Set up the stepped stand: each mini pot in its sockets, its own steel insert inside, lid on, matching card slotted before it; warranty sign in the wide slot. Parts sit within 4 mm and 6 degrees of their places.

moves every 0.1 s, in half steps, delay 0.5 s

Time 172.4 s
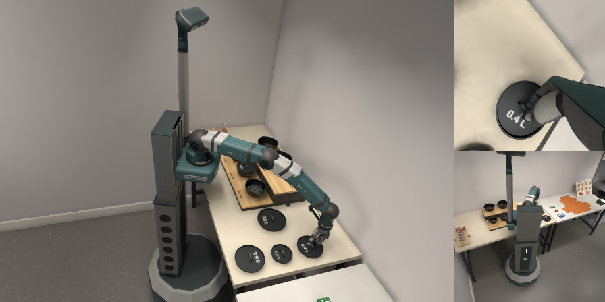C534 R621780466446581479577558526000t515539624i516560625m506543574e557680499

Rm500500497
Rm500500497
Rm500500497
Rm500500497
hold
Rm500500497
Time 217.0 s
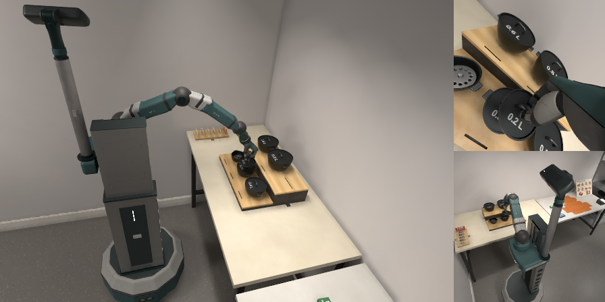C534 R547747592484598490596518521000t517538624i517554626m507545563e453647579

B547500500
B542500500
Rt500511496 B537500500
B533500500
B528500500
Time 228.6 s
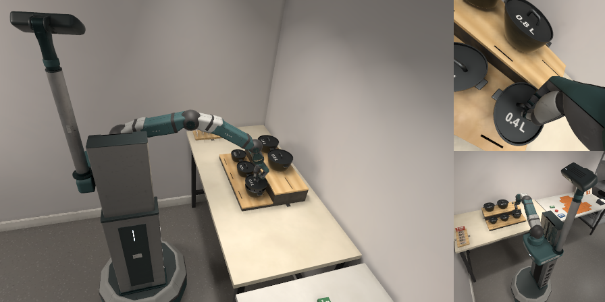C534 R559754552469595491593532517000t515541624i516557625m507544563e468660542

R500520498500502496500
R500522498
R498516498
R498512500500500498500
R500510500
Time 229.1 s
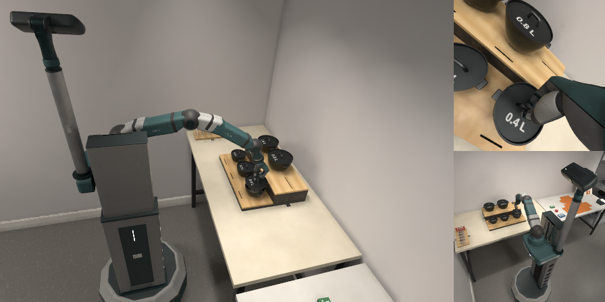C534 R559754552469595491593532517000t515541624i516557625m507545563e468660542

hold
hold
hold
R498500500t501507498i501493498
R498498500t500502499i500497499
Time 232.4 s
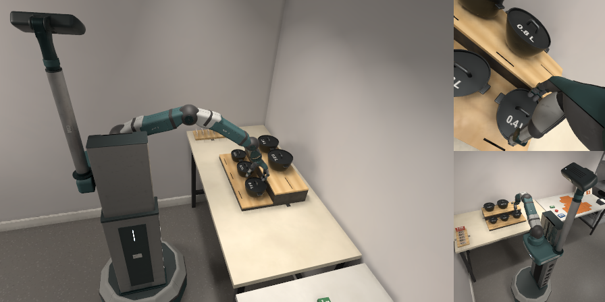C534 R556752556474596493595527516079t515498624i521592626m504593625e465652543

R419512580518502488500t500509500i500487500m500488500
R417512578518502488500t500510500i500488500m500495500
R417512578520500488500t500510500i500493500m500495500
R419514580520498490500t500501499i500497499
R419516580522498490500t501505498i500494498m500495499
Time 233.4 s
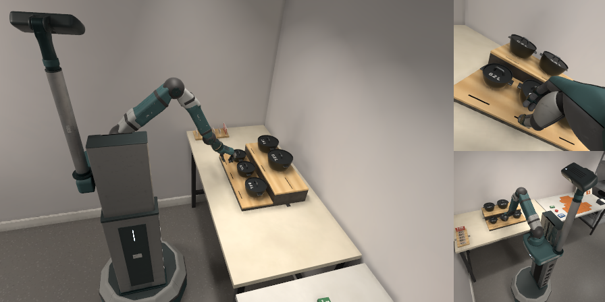C534 R515755596501597523599496512017t515530624i521562626m504563626e446629560

R433522563522494498500t499496501i500504501m500501501
R449520549516494500500
R473512529510496500500t500498501
R490504512
hold
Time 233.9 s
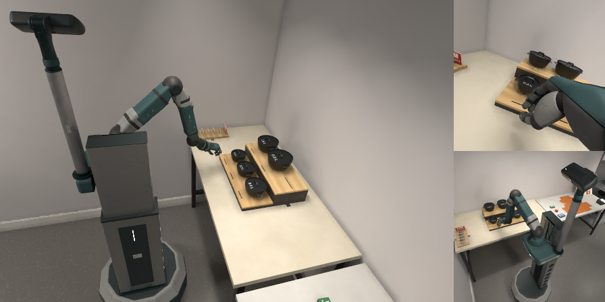C534 R495759617507590543598486515007t516536623i521557624m504560624e443633573

hold
hold
hold
B502500500
B510500500
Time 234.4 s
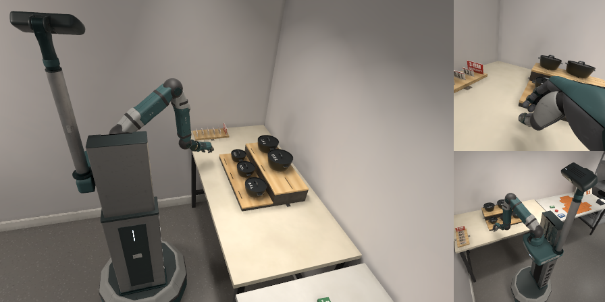C534 R484763628506584554597482516013t515532624i521561625m504561625e442639581

B521500500
B532500500
B542500500
B551500501
B557500501
B562500500
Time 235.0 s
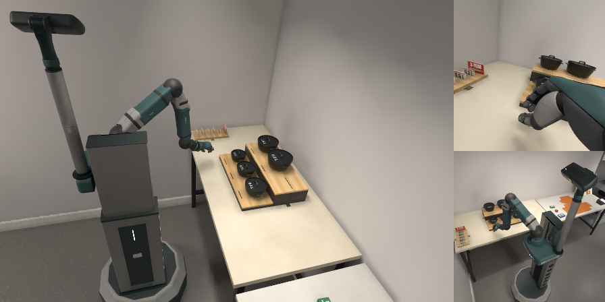C534 R484763629506584554597482516013t515532624i521561625m504561625e441639583

B567500500
B568500500
B567500501
B565500501
B561500500
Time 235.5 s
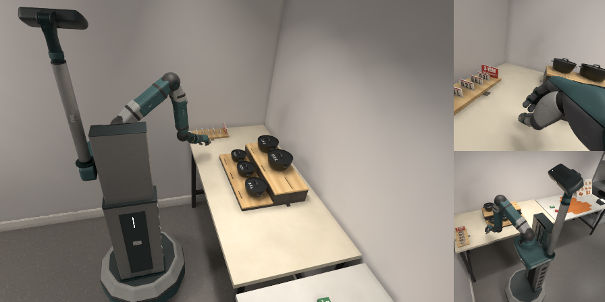C534 R477763652506584554597482517013t515532624i521561625m504561625e435639606

B554500500
B546500500
B538500500
B528500500
B517500500
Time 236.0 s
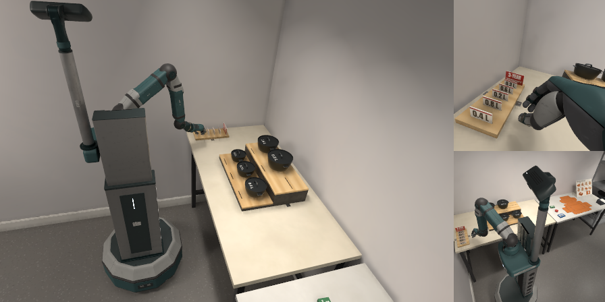C534 R467763686506584554597482517013t515532624i521561625m504561625e425639640

hold
hold
hold
hold
R500520498
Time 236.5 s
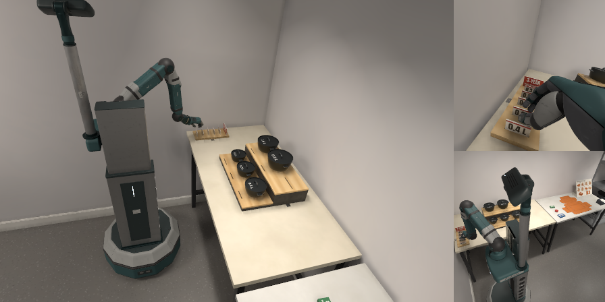C534 R461763709506584554597482517013t515532624i521561625m504561625e419639662

R502540492500500500500
R504552492
R502554494498500500500
R502542496
R500528498
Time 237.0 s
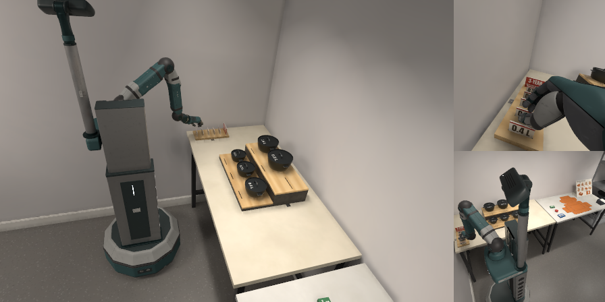C534 R461763710506584554597482517013t515532624i521561625m504561625e419639664

R500514498
hold
R500500500
Rt500505500i500496500m500495500
hold
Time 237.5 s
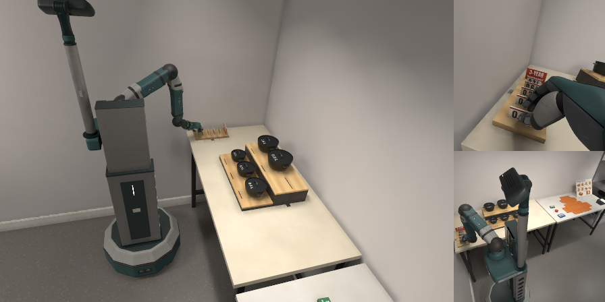C534 R461775709506585553597483517013t515532624i521561625m504561625e423650667

Rt500505500i500495500m500495500
Rt500505500i500495500m500495500
Rt500504500i500495500m500495500
Rt500505500i500495500m500495500
Rt500503499i500498499m500499499
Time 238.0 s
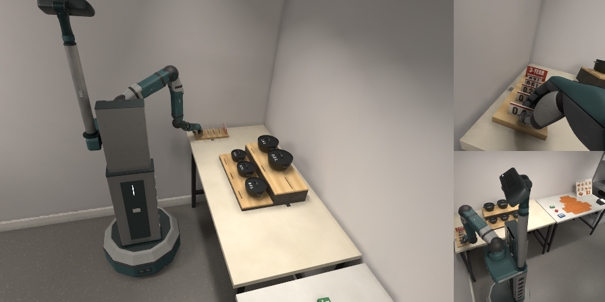C534 R461777709506584553597483517009t515535624i521559625m504559626e424652667

Rt501508497i500497498m500498498
R500500500t501511495i500495497m500497497
R500490500
R500480500t501510497i499493498m500495498
R500472500
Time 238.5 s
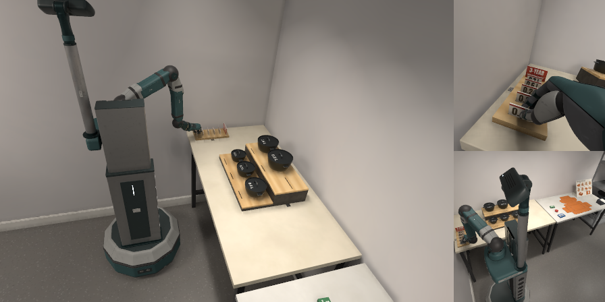C534 R461777709506584553597482517000t515538625i521553626m504553627e424651667

R504466500500500498500
R512452502500500496500
R526442504500500494500
R548448507498500490500
R570462511496500486500
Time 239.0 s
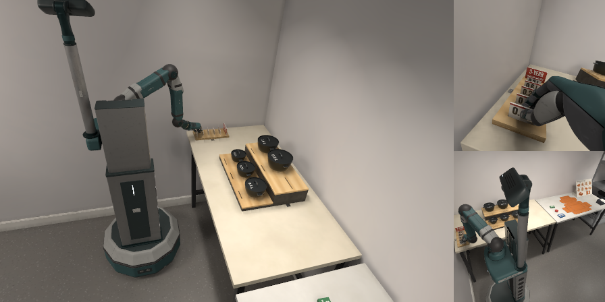C534 R461774709506584553597483517000t515540624i521553625m504554625e423650667

R586480514496498482500
R590494514496498480500
R576504511496498482500
R558506505496500486500
R532506501498500492500
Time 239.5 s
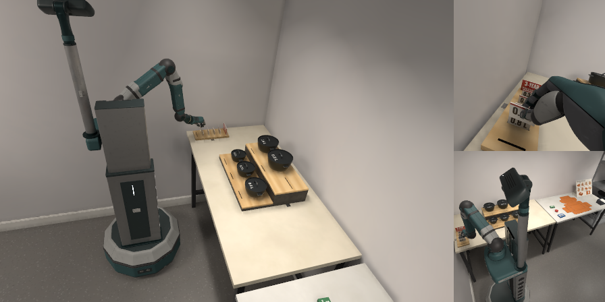C534 R469762710511584552596477517000t515540624i521553626m504553625e421640662

R512502500
hold
hold
hold
B497500500
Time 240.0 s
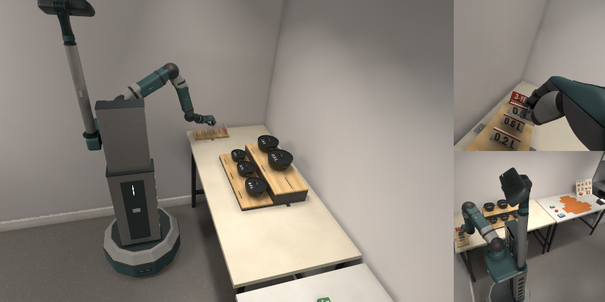C534 R489761713523584549591464519000t515540624i521553626m504553625e426645661

B491500500
B485500500
B478500500
B472500500
B466500500
B460500500
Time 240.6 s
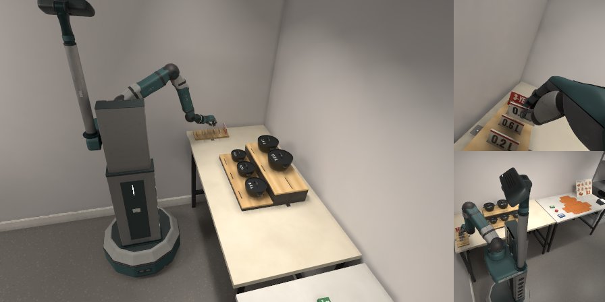C534 R490761713523584549591463519000t515540624i521553626m504553625e426646660

Rt500511496m501497499 B455500500
B450500500
B445500500
B441500500
B437500500
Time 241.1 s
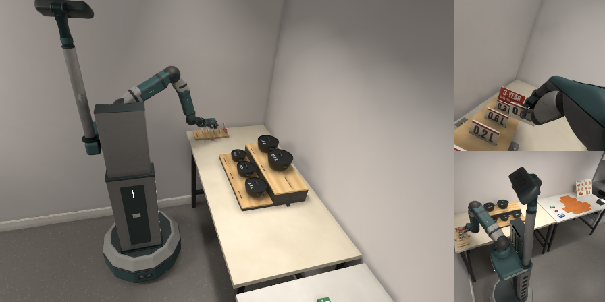C534 R493761700523584549591463519000t515540624i521553626m504553625e430646648

B434500500
B431500500
B429500500
B427500500
B426500500
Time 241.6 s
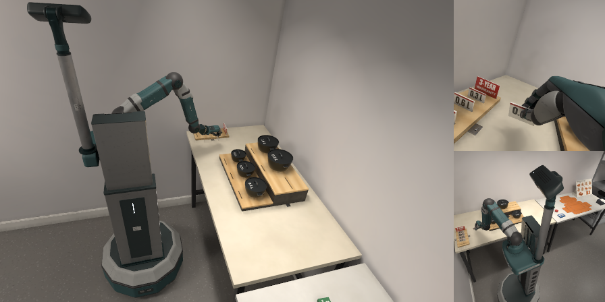C534 R500761674523584549591463519000t515540624i521553626m505554626e437646621

B425500500
B426500500
B427500499
B427500499
B428500500
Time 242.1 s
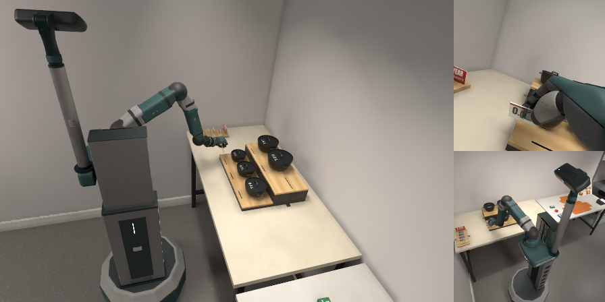C534 R510761638523584549591463519000t515540624i521553626m505554626e447646586

B431500500
B434500500
B438500500
B441500500
B445500500
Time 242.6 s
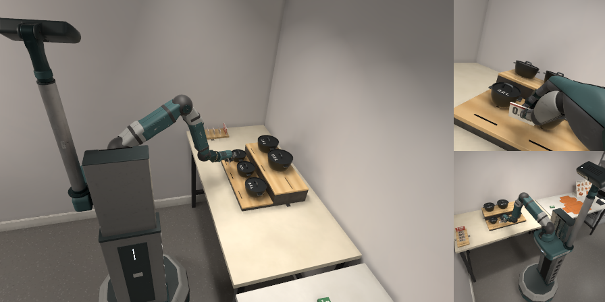C534 R521761599524584549591463519000t515540624i521553626m505554626e458646547

B450500500
B455500500
B461500500
B467500500
B473500500
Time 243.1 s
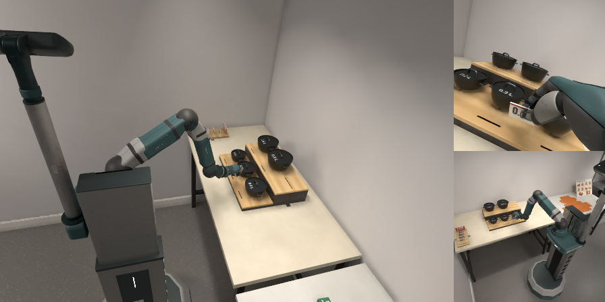C534 R530761566523584549591463519000t515540624i521553626m505554626e467646514

B478500500
B485500500
B491500500
hold
hold
